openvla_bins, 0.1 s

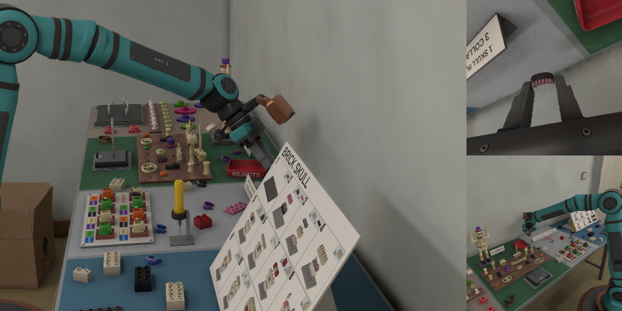R 93 17 1732, 59 81 6, 32 -30 90, 28. Base. Camera 641, 0 -95 -32

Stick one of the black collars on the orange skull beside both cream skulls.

109 127 121 128 122 126 59 128 128 128
